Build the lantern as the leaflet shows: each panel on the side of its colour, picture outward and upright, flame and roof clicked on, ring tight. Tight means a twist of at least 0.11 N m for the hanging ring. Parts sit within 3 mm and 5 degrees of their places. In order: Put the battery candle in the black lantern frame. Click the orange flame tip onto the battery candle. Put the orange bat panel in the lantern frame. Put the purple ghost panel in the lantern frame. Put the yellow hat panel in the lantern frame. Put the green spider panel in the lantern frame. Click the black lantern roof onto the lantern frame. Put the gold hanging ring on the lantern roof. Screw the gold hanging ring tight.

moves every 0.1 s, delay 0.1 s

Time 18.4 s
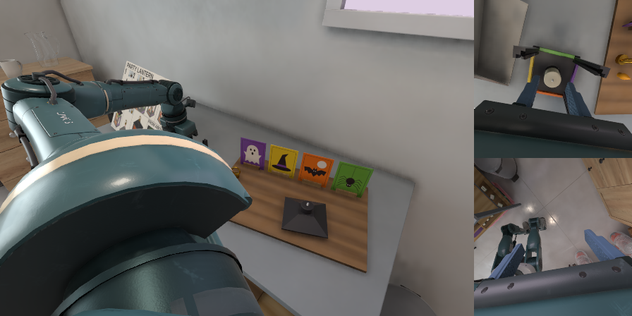C536 R594547180499600500543500410110e569526118 L459610412508599510579500439048e424536340 E564537

L501485499
L503471499
L511463495499500501500
L521464489498501502500
L534476483497501503500e505499505
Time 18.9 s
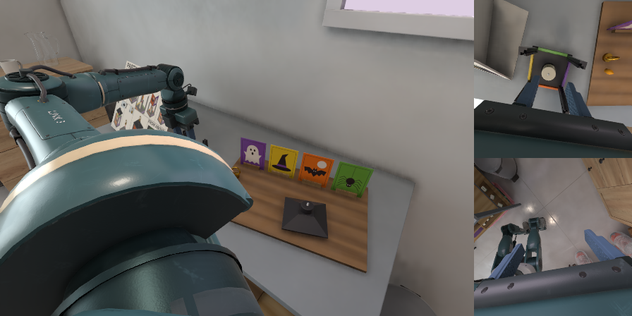C536 R594547180499600500543500410110e569526118 L462598410508599509579500439048e423535339 E564537

L543489480497501503481e510504511
L546498478496501503500e513504513
L546503477496501503500
L544512477496501502500
L541521480497501502500
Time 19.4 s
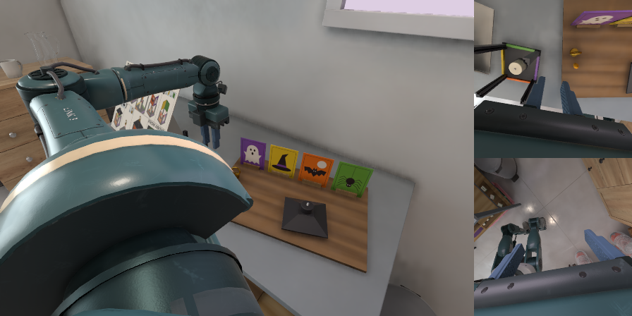C536 R594547180499600500543500410110e569526118 L484594399502600503578501437029e428535345 E564537

L531533484497501502500
L521541489
L510540494
L503532498
L500518500
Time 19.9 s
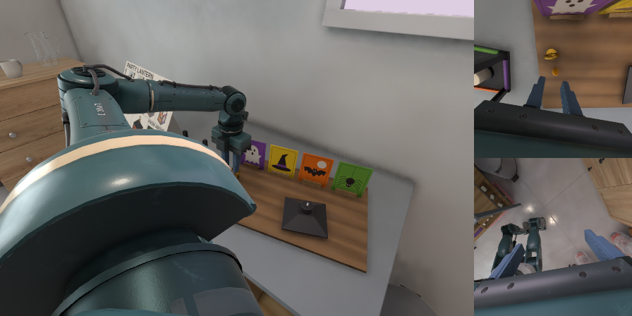C536 R594547180499600500543500410110e569526118 L497612393499600500577500436029e437537351 E564537

L500506500
hold
hold
L500500500
hold
L502506500
